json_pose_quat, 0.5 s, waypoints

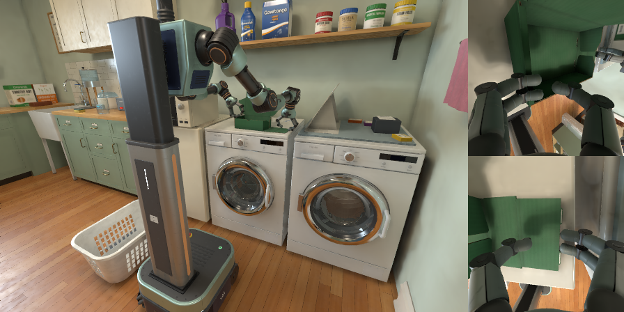R 663 -330 865, 25 19 -95, -1 -98 -20, 39, tips 0 -29 130, 12 28 131, -12 28 130. L 654 -14 932, 5 -59 -81, -12 -81 58, 13, tips 0 17 130, 12 -14 129, -12 -11 127. Base. Camera -686 -680 1195, 82 45 -35, 47 -88 -3
{"right": {"position": [0.663, -0.330, 0.865], "rotation": [0.100, -0.987, 0.020, -0.125], "gripper": 0.039, "thumb": [0.000, -0.029, 0.130], "index": [0.012, 0.028, 0.131], "middle": [-0.012, 0.028, 0.130]}, "left": {"position": [0.654, -0.014, 0.932], "rotation": [0.307, 0.949, -0.049, 0.041], "gripper": 0.013, "thumb": [0.000, 0.017, 0.130], "index": [0.012, -0.014, 0.129], "middle": [-0.012, -0.011, 0.127]}, "base": [0.000, 0.000, 0.000]}

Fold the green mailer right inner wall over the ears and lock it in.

{"right": {"position": [0.665, -0.318, 0.858], "thumb": [0.000, -0.028, 0.130], "index": [0.012, 0.029, 0.130]}, "left": {"position": [0.652, -0.017, 0.921], "rotation": [0.311, 0.948, -0.055, 0.037], "gripper": 0.020, "index": [0.012, -0.018, 0.132], "middle": [-0.012, -0.022, 0.135]}}
